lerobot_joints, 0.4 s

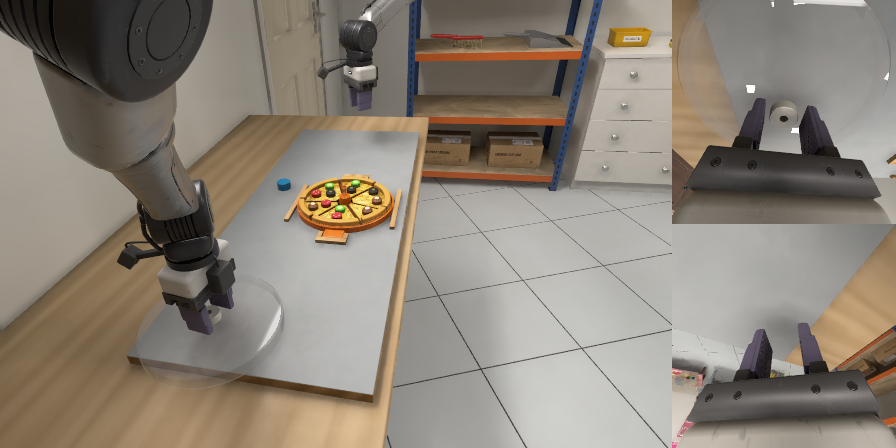R joints -5 69 -51 126 35 -65 19, 208 -341 127, 0 0 -100, 64 -77 0, 35. L joints 38 68 -100 103 45 -42 -127, 262 414 54, 0 0 -100, -9 -100 0, 44. Torso joints 581. Base. Camera -70 800 495, 26 -80 -54, -96 -27 -6
{"right_j1.pos": -4.9, "right_j2.pos": 68.9, "right_j3.pos": -51.5, "right_j4.pos": 125.8, "right_j5.pos": 34.7, "right_j6.pos": -65.1, "right_j7.pos": 18.5, "right_grip.pos": 37, "left_j1.pos": 37.6, "left_j2.pos": 68.4, "left_j3.pos": -100.3, "left_j4.pos": 103.1, "left_j5.pos": 44.6, "left_j6.pos": -41.7, "left_j7.pos": -127.4, "left_grip.pos": 47, "t1.pos": 581.5, "forward.pos": 0.0, "left.pos": 0.0, "turn_left.pos": 0.0}

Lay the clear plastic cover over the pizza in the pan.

{"right_j1.pos": -4.9, "right_j2.pos": 68.9, "right_j3.pos": -51.5, "right_j4.pos": 125.8, "right_j5.pos": 34.7, "right_j6.pos": -65.1, "right_j7.pos": 18.5, "right_grip.pos": 37, "left_j1.pos": 37.6, "left_j2.pos": 68.4, "left_j3.pos": -100.3, "left_j4.pos": 103.1, "left_j5.pos": 44.6, "left_j6.pos": -41.7, "left_j7.pos": -127.4, "left_grip.pos": 21, "t1.pos": 581.5, "forward.pos": 0.0, "left.pos": 0.1, "turn_left.pos": 0.0}
